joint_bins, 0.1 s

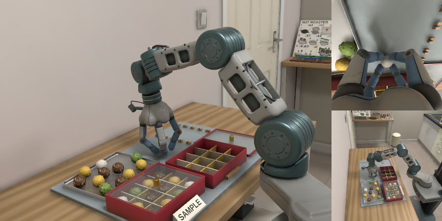R joints 40 -39 33 82 19 71 116, 604 -164 42, -11 -11 -99, -70 -70 15, 29, tips 0 -24 157, 24 0 157, 0 24 157, -24 0 157. Torso joints 523. Base. Camera -88 697 520, 59 -75 -30, -80 -60 -5

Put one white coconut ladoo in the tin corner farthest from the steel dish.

125 130 126 124 137 134 120 22 128 128 128 128 128 128 128 128 128 128 128 128 128 128 128 128
